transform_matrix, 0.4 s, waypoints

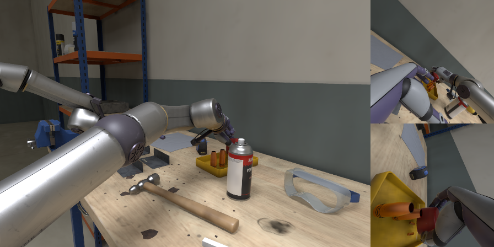R 868 -196 975, 57 -38 -72, 71 67 21, 59, tips 17 12 137, 26 86 138, 6 89 138, -11 28 70. L 640 -9 1043, 0 -98 -19, -100 1 -1, 100, tips 16 7 137, 28 -109 138, 5 -110 138, -17 -110 134. Camera 131 -528 1221, 78 59 -20, 60 -80 1
right matrix: -0.410 0.710 0.573 0.868 0.632 0.674 -0.382 -0.196 -0.658 0.205 -0.725 0.975; gripper: 0.059; thumb: 0.017 0.012 0.137; index: 0.026 0.086 0.138; middle: 0.006 0.089 0.138; ring: -0.011 0.028 0.070
left matrix: -0.008 -1.000 -0.004 0.640 -0.191 0.005 -0.982 -0.009 0.982 -0.007 -0.191 1.043; gripper: 0.100; thumb: 0.016 0.007 0.137; index: 0.028 -0.109 0.138; middle: 0.005 -0.110 0.138; ring: -0.017 -0.110 0.134

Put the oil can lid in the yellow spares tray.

right matrix: -0.430 0.716 0.550 0.869 0.629 0.675 -0.386 -0.197 -0.647 0.180 -0.741 0.944; gripper: 0.044; thumb: 0.018 0.046 0.130; index: 0.025 0.070 0.135; middle: 0.005 0.073 0.133
left thumb: 0.016 0.006 0.137
